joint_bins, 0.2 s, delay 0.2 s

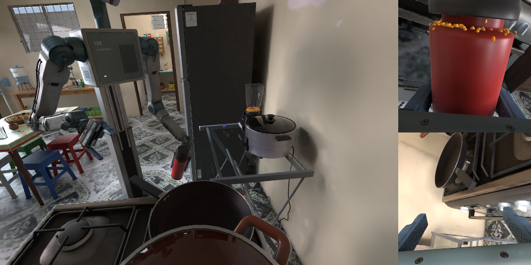R joints -31 21 136 9 -39 -111, 424 -271 1074, 90 14 -42, -28 -57 -78, 110. L joints -9 2 69 -93 57 -94, 418 89 759, 44 -83 -34, -78 -54 32, 74. Torso joints 939. Camera 1173 -497 1422, -63 65 -42, 74 67 -6

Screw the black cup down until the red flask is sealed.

137 111 110 141 97 101 255 145 121 101 102 138 107 148 128
